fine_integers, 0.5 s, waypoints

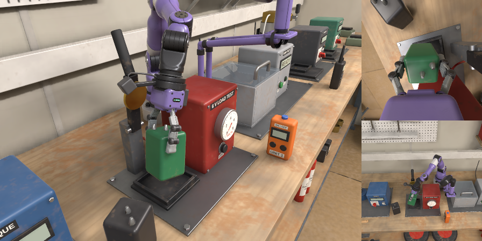R 298 283 991, 35 2 -94, -21 -97 -10, 66. Camera 612 613 1287, -67 -57 -48, -63 77 -4
29831,28322,99084,-30080,3492,-5404,6575

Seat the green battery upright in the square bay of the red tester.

29997,26966,96764,-30816,-49,-6121,5592
